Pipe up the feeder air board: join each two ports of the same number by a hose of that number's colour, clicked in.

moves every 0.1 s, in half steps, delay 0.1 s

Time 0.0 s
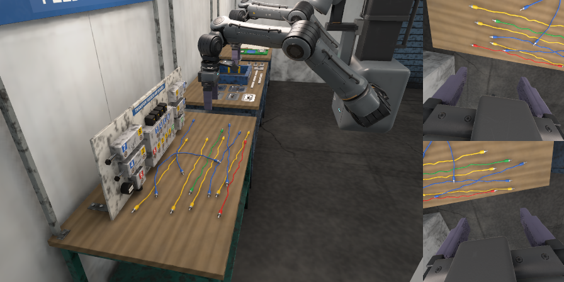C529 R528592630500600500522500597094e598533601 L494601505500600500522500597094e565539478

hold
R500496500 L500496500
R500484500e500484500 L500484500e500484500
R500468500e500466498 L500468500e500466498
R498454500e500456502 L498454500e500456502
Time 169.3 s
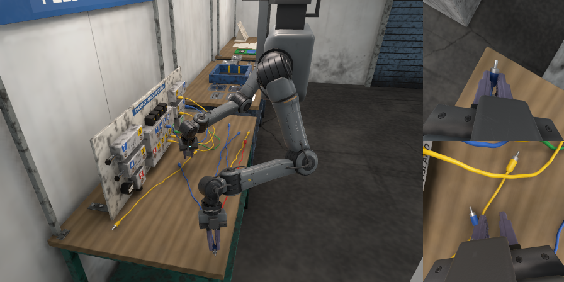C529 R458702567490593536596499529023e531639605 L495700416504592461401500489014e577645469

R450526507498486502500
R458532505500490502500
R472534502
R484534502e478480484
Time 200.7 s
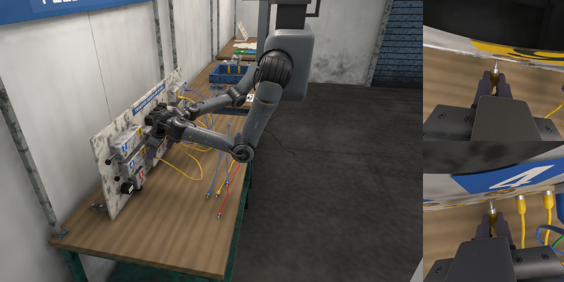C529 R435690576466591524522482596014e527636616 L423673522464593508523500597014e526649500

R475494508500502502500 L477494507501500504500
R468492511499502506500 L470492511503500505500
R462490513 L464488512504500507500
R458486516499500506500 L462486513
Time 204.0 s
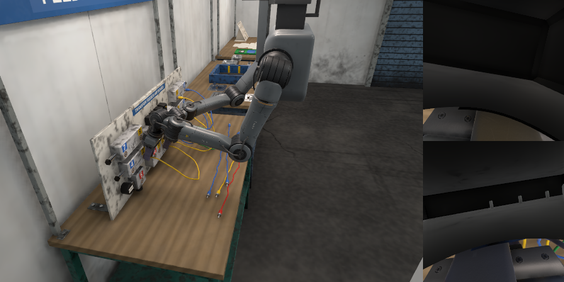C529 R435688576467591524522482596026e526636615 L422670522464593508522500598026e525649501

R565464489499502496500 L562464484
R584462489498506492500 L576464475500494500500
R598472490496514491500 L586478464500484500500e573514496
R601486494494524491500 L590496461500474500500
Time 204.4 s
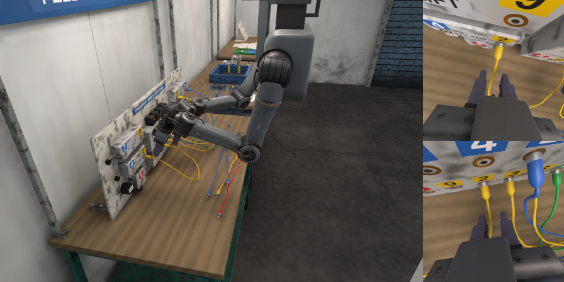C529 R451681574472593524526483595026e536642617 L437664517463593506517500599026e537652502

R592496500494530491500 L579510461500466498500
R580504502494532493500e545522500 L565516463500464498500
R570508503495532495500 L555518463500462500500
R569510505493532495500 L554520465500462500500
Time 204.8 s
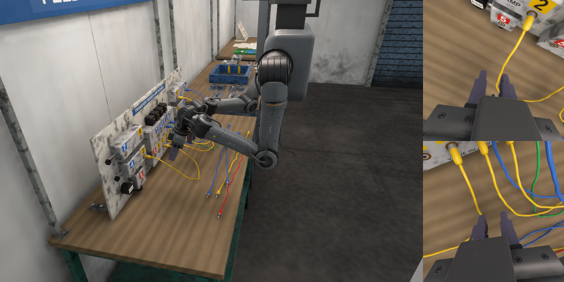C529 R469681574482595525547486587026e547647618 L452667508463593496490500599026e551653488

R569512507493532497500 L554522465500462500500
R568512509496532499500 L553522463500462500500
R566512510496532501500 L553522461500464500500
R564514510496532501500 L551522462500462500500
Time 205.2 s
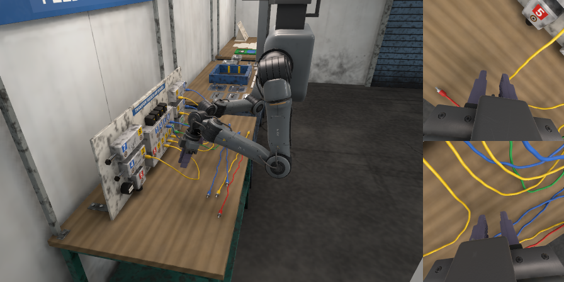C529 R486684576489596524569490572026e556650623 L465672499466593484459500591026e560650470

R565514514497530503500 L551522462500462500500
R565512514499530504500 L551522462500462500500
R565512514501530506500 L553524461502462498500
R563512514501530506500 L553522461500462498500e533474464
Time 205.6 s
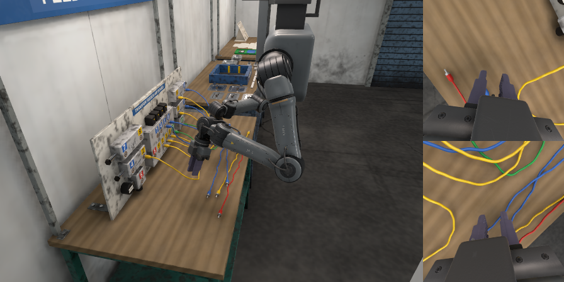C529 R499687579490596525582493557026e563650631 L475677492471593477437500578026e566644457

R563514516501530506500 L551524462500464500500e530472460
R563514516504530507500 L551526462500464500500e528470459
R563514516506530507500 L553526461500462500500e527470465
R564514518506530507500 L553526463500462500500
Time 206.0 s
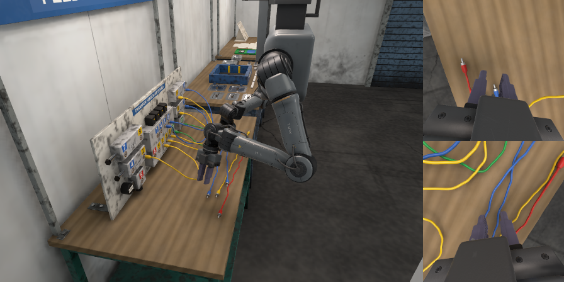C529 R514690583492595531594497534026e567648641 L488683482480593469416500554026e573637449

R569516517505530505500 L553534463500462500500
R575520516507530505500 L555544463500464500500
R577532515507526503500 L550560468500470500500
R575542516505518503500 L541570474500478500500
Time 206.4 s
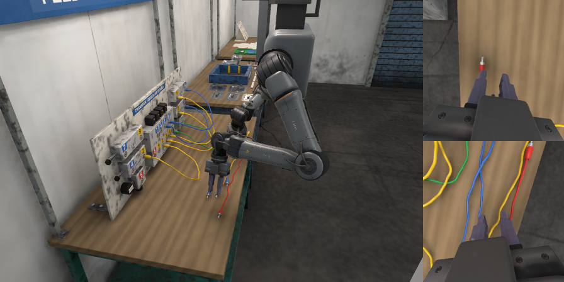C529 R531696586495593536599500514026e570646648 L500694475488593465405500531026e578630442

R554544510502510502500 L525564484500488500500
R526540506502504500500 L511548493
R506524501 L500526498
R502508500
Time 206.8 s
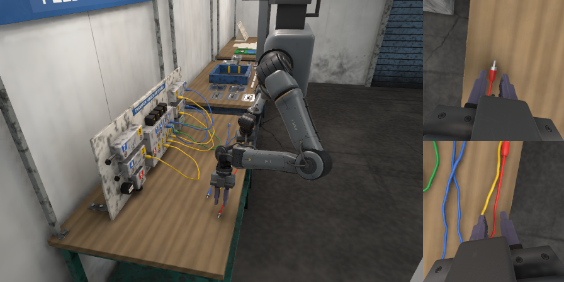C529 R536703587496593538599500511026e572645650 L502703473489593464404500528026e576628439

hold
hold
R498514500 L500514500500500500497
R498528498 L500528500
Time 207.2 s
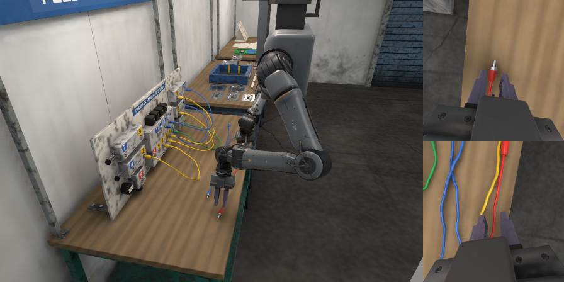C529 R536705587496593538599500511026e572645650 L502705473489593464404500528026e576628438

R500536498 L498536500
R500538498 L498538500
R500532500 L500532502
R500522500 L500522502
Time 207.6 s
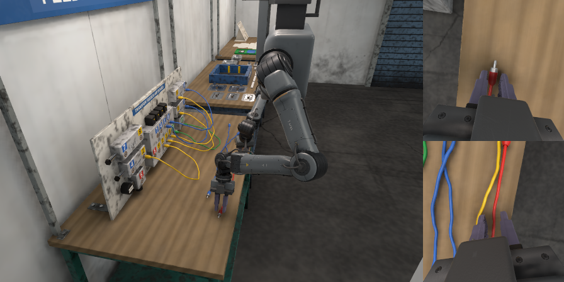C529 R536712587496593538599500511026e573645649 L502712473489593464404500528023e571629438

L500512500
hold
R498500500
L500500500500502500477
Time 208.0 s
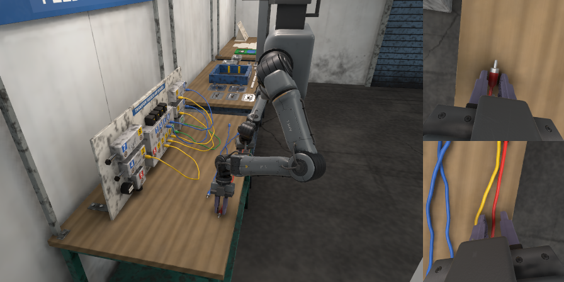C529 R536713587496593538599500511026e573645649 L502713473489593464404500528023e571629438

hold
hold
hold
hold
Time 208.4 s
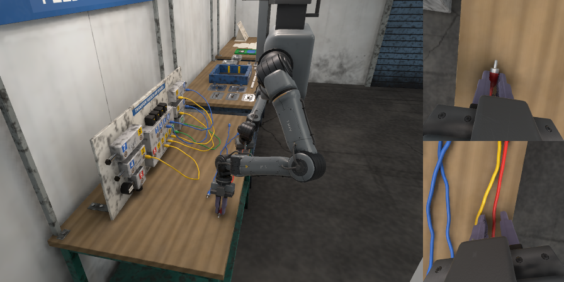C529 R536713587496593537599500511026e573645649 L502713473489593464404500529014e571629437

hold
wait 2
R500500502 L499486494
R500500502500502500503 L497470486
R501500504500506500500 L496458474
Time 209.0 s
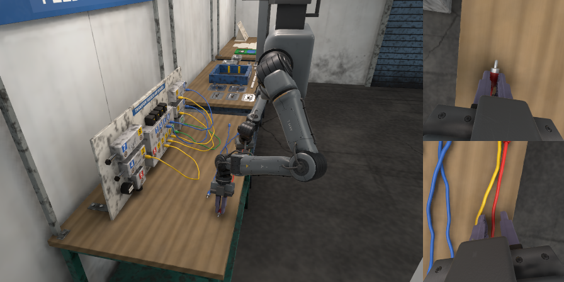C529 R536713588496593538599500510026e573645649 L501710472489593464404500529014e574628438

R501500504500512500500 L492450463500502500500
R501500506500520500500 L485444450498506500500
R501500506500526500500 L481442443496508501500
R501500504500520500500 L479444435496508501500
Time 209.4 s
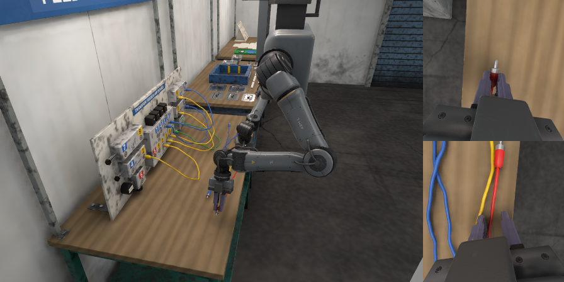C529 R536713589502593537600500494029e575646648 L498697460487592464406500533014e587629447

R499500504500510502500 L481450435498506500500
R501500504 L481462443498504500500
R500500502500502500500 L483470453
L485478462
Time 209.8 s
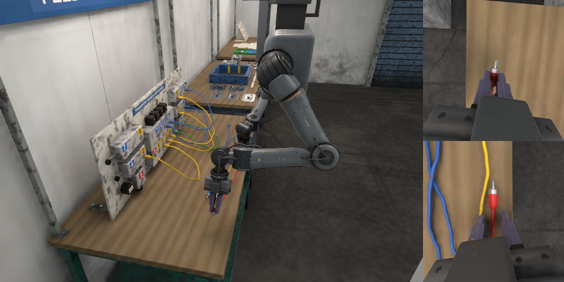C529 R536713589503593537600500491029e576646647 L494689448486592464407500536014e592636465

L492488473
L497496486
hold
hold
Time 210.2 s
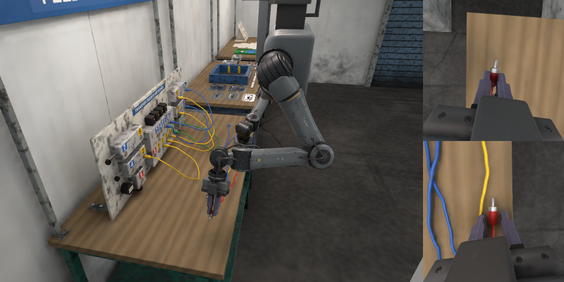C529 R537713589503593537600500491029e576646647 L493688446486592463407500536014e591638469

hold
R500500508
R499502513500500500471
R500502508
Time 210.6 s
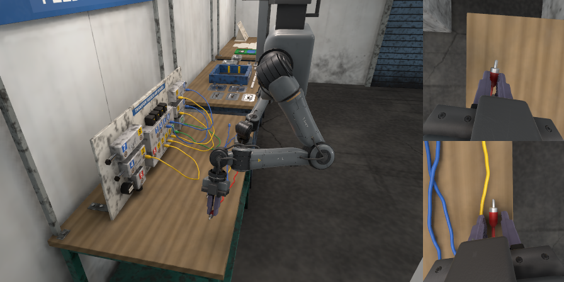C529 R536713591503593537600500491029e576646648 L493688446486592464407500536014e591638469

hold
hold
hold
hold
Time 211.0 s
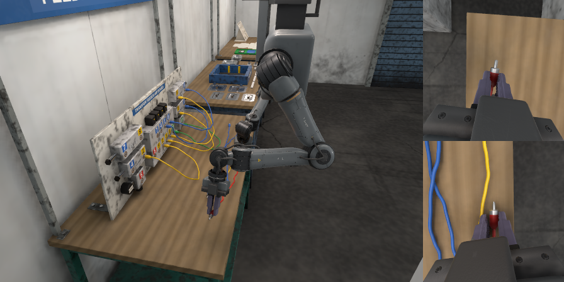C529 R536713591503593538600500491015e576646648 L493688446486592464407500536014e591638469

hold
hold
hold
hold
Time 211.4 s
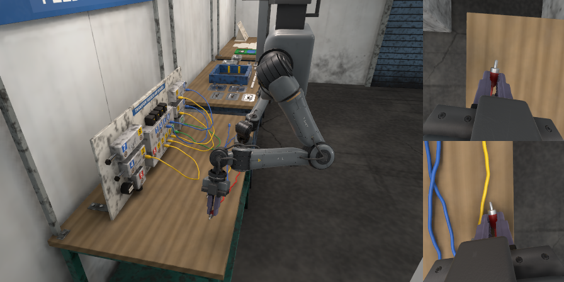C529 R536713591503593538600500491014e576646648 L493688446486592464407500536014e591638469

R498478500 L498484500e495508513
R493452497500498502500 L497468503498500500500e493510514
R487428495501494504500 L494454508494500499500e490502490
R480414492499488506500 L490446509489502498500e484496465
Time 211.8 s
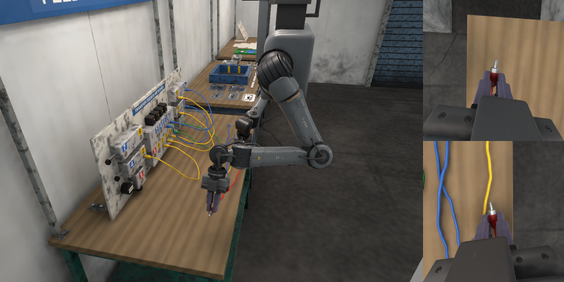C529 R534701590500593537600502495014e574645650 L492680447486591461407501536014e590639470

R475416487499478506500 L488446509487504497500e480494455
R471428488498470509500e484496504 L487452513487506499500e479492451
R468440485496466511500e492498502 L485458514487510499500e479490453
R469448482496466511500 L485466516489514498500e479492462
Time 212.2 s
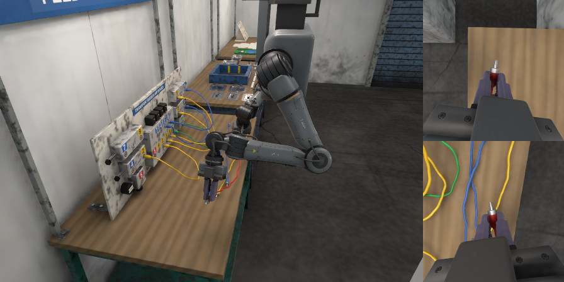C529 R528686587485593534598510517014e570644652 L490670450484587453409506541014e586637459

R463452482496466511500 L480468519490518500500e479490464
R458456479496466509500 L478470521490522500500e479490464
R455460475496466509500 L477472524490524502500e478490466
R452462470494466510500 L473474527488526503500e474492467
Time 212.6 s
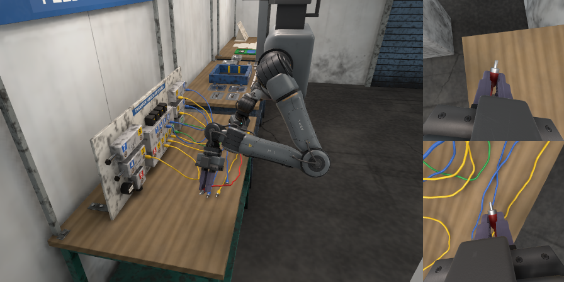C529 R520678583472592526591517538014e565643652 L485664454477583450416509553014e581635451

R447464467494466510500 L471476533489528505500e470490466
R443468464494464510500 L469478536491528504500e465490465
R437472459494464510500 L468480538493526504500e460492468
R435476455494466508500 L465482545493526504500e455496473
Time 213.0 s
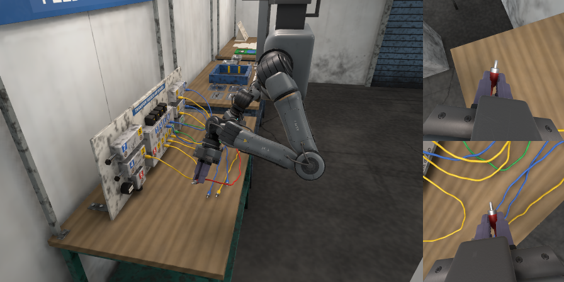C529 R506670573459591511574525563014e561644649 L478659463462578450430511571014e573633443

R432482452494466508500 L464486549493528506500
R431486450494466508500 L464490549495528505500
R429490448494464508500 L462494552497526505500
R428494446493464506500 L461498556499528504500
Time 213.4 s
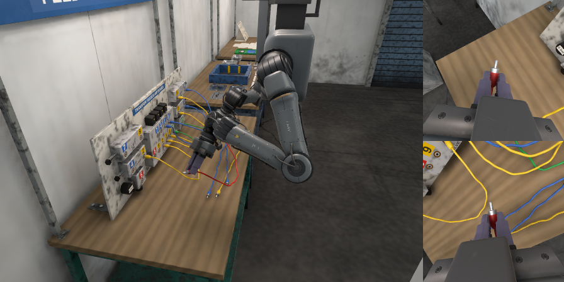C529 R490667562454589495553532578014e561648639 L470657474449574456446512583014e561632438

R426496447493464506500 L461500556501528504500
R429500448495464505500 L461502554502528502500
R428504455497466505500 L459504554504532501500
R427506457497470505500 L457506557504534501500
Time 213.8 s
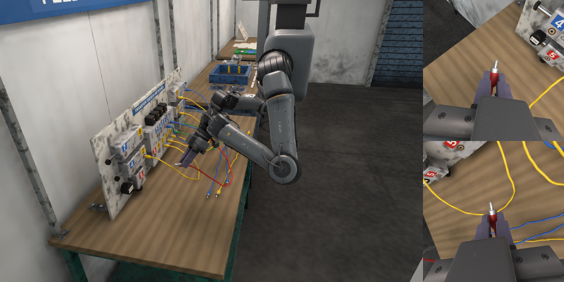C529 R474667552454587480530536588014e564652619 L461658487439574470466510594014e552633438

R432510462498478502500 L458512550506536501500
R436512469502484502500 L459516546510536498500
R442516480504492501500 L460524540511534493500
R448518487504498499500 L459530538511534493500e529566600
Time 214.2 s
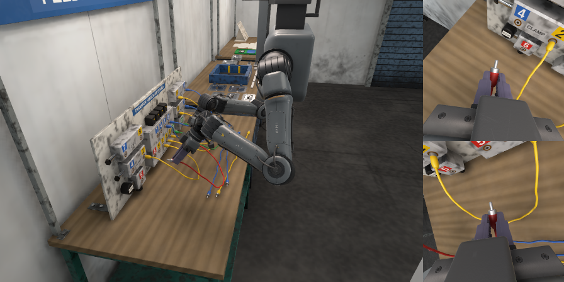C529 R460671546456587478521534592014e557651607 L452662496437577492492504600014e552639446

R452522495506500499500 L458538534510534491500e510562615
R450524495508500498500 L456546524510532490500e482550611
R449530501508500498500 L453562527511528485500e451530581
R448536504510500498500 L449574528510526481500e429512547
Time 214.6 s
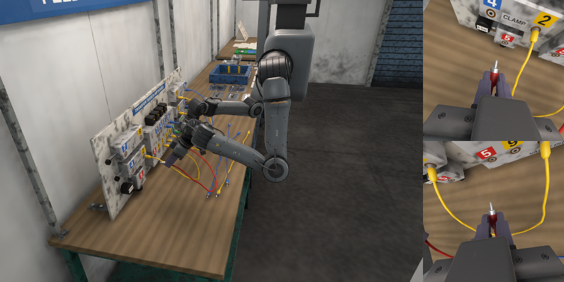C529 R451676545457588482521530593014e547647605 L443672502443581510513497599014e548649467

R448540506512500497500 L444580525509518477500e418500529
R448540508512500497500 L443580521509512475500
R451542511510500498500 L447578518509508475500
R456540512510500498500 L452570515507504478500
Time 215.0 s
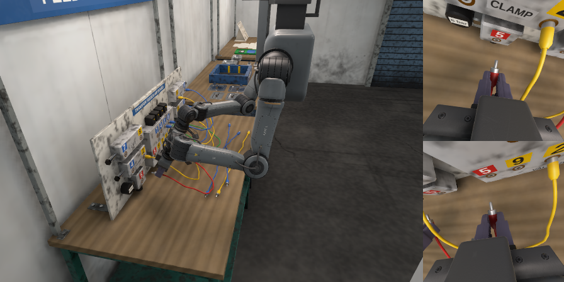C529 R438686548459591490522520596014e536642604 L429691507462590523523485596014e530648472

R465534510508500498500 L461552511503500485500
R473524506 L473534506502500491500
R487514505 L488518501
L496506499
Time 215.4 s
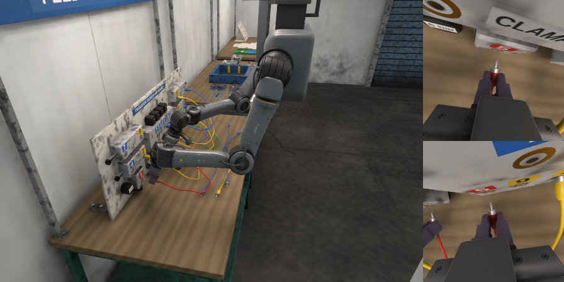C529 R433691549460591493522518596014e531638603 L424698509467591524522482596014e521646474

hold
hold
hold
hold
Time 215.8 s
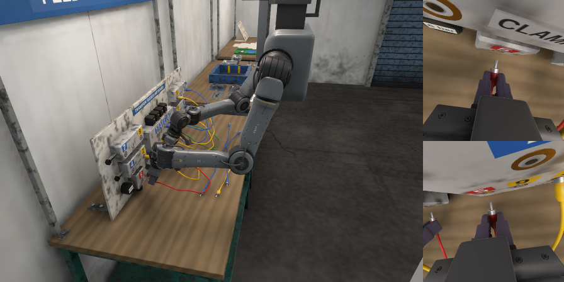C529 R433691549460591493522518596014e531638603 L424698509467591524522482596014e521646474

hold
hold
hold
hold
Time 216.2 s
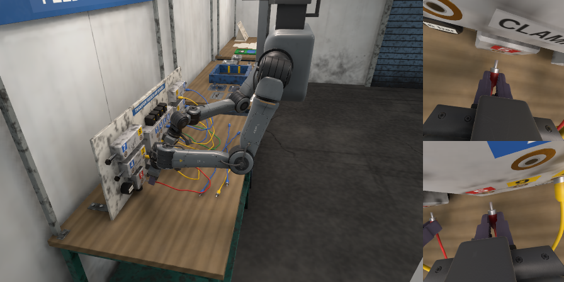C529 R433691549460591493522518596014e531638603 L424698509467591524522482596014e521646474

hold
hold
hold
hold
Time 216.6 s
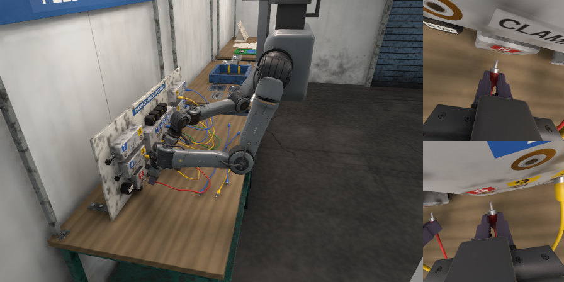C529 R433691549460591493522518596014e531638603 L424698509467591524522482596014e521646474

hold
hold
hold
hold
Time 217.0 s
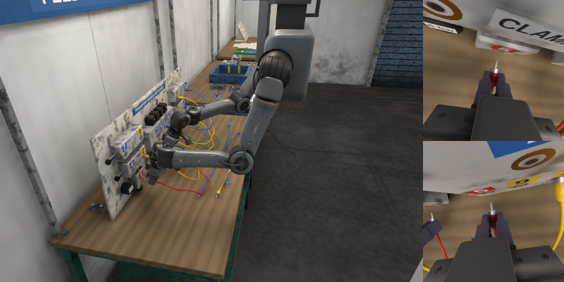C529 R433691549460591493522518596014e531638603 L424698509467591524522482596014e521646474

hold
hold
hold
hold
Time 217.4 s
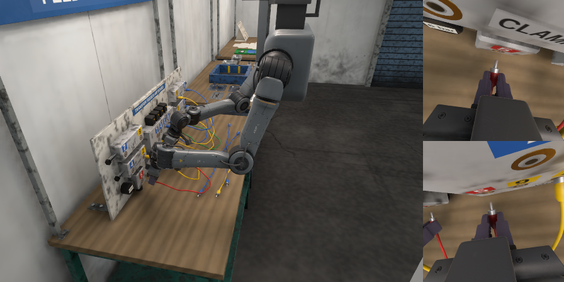C529 R433691549460591493522518596014e531638603 L424698509467591524522482596014e521646474

hold
hold
hold
R490498500 L492500502
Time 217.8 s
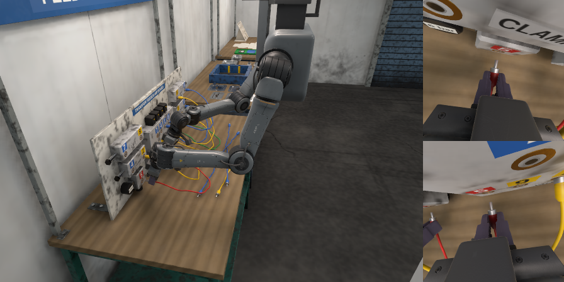C529 R433691549460591493522517596014e531638603 L424698509467591524522482596014e521646474

R482496500 L485500505
R480496502 L482498504
R486500503 L484498504
R488500503 L488500503
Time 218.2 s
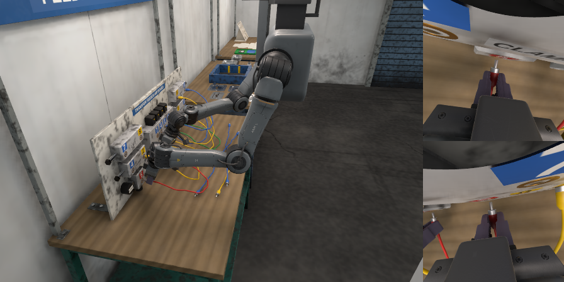C529 R430690549460591493522517596014e528637602 L421698510467591524522482596014e518645475

R486498503 L486500503
R479496507500502502500 L479496505500500502500
R473492508501502504500 L475494508
R468490511 L469490509501498504500
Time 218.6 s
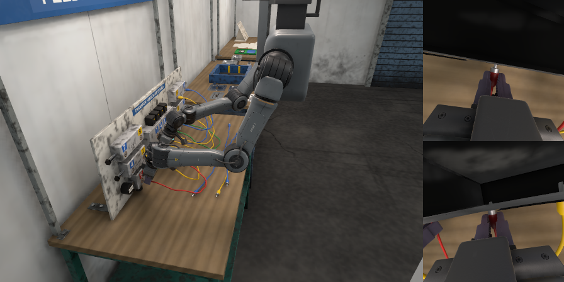C529 R428690550460591493522517596014e526635601 L419698510467591524522483596014e515644476

R460488513499502506500 L465486510501498506500
R456486516500504508500 L458484512504498507500
R449482518500504510500 L451480511504498509500
R449482518 L455480510
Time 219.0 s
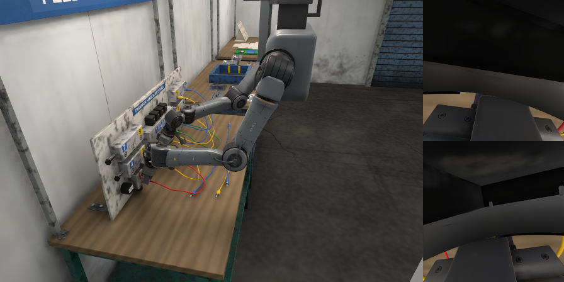C529 R427690550461592493522517596014e524633600 L417698510467591524522482596014e513643476

hold
hold
L458480512
hold
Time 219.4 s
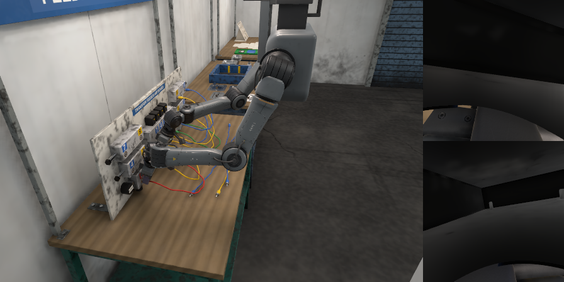C529 R426690550460591492522518596014e524633600 L417698510467591524522483596014e513643476

hold
hold
hold
hold
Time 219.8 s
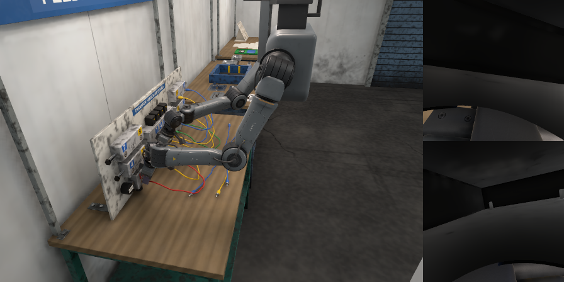C529 R426690550460591492522518596014e524633600 L417698510467591524522483596014e513643476

hold
hold
hold
hold
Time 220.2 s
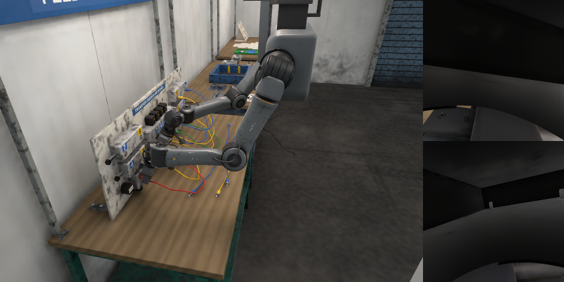C529 R426690550460591492522518596014e524633600 L417698510467591524522483596014e513643476

hold
hold
hold
hold
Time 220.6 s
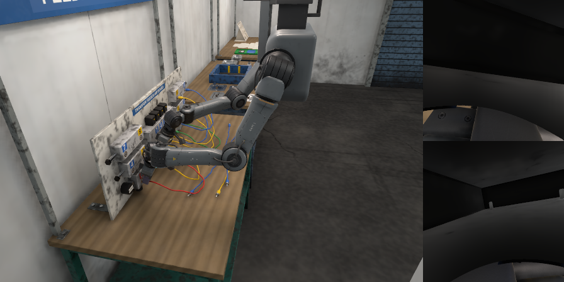C529 R426690550460591492522518596014e524633600 L417698510467591524522483596014e513643476

R466486514502504508500 L467484509504498507500
R477490509501502506500e498500511 L479490507503500505500
R489494505501500504500e500502510 L491494504500500502500
R498498500502500502500e505506505 L500498502
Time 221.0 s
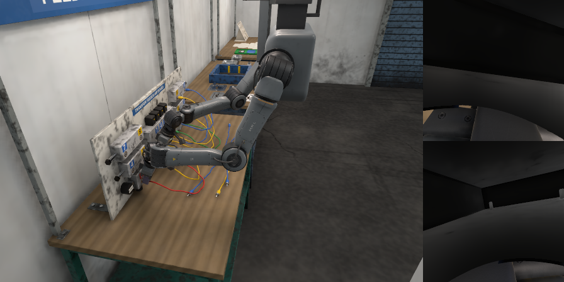C529 R426690550460591493522517596014e524633601 L417698510467591524522483596014e514643476

R502498500 L504500501500500500500
R504498499500500502512 L506500501500500500512
L504500501
R502498500 L502500502
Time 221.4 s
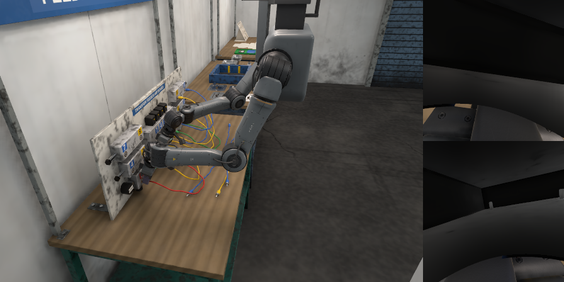C529 R426690550459591493522517596014e525634602 L417698510467591524522483596014e515644476

hold
hold
hold
hold
